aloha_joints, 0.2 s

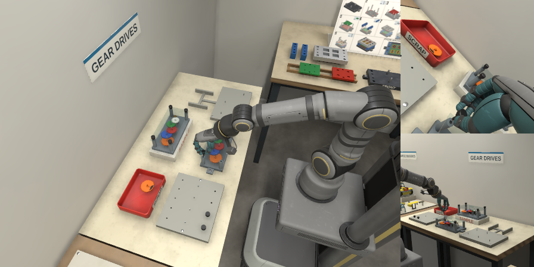R joints 45 -9 54 119 1 28 10, 475 84 94, 4 0 -100, 100 1 4, 6, tips 13 30 104, 21 48 105, 5 49 105. Torso joints 386. Base. Camera 317 586 791, 21 -62 -75, -95 -31 -1
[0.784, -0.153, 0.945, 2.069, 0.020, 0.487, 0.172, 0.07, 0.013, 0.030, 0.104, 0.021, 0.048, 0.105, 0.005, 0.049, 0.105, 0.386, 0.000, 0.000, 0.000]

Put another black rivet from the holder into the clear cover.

[0.799, -0.131, 0.952, 2.075, -0.005, 0.464, 0.178, 0.00, 0.013, 0.044, 0.099, 0.019, 0.040, 0.102, 0.004, 0.041, 0.102, 0.386, 0.000, 0.000, 0.000]
